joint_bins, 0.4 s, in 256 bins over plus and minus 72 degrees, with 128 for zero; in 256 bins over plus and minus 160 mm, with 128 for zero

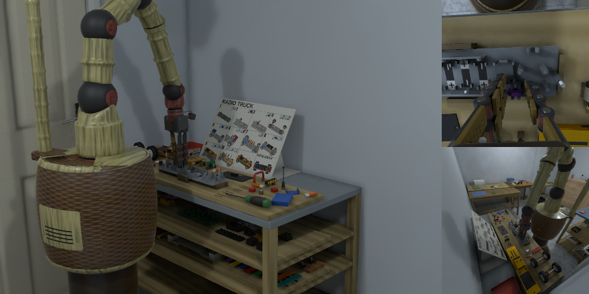R joints 2 7 45 105 -9 24 -155, 457 -35 70, -2 -7 -100, 31 95 -7, 28. Torso joints 253. Camera -1469 -1260 697, 85 46 -25, 47 -88 -1

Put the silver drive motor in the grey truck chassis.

128 122 124 131 131 135 129 54 128
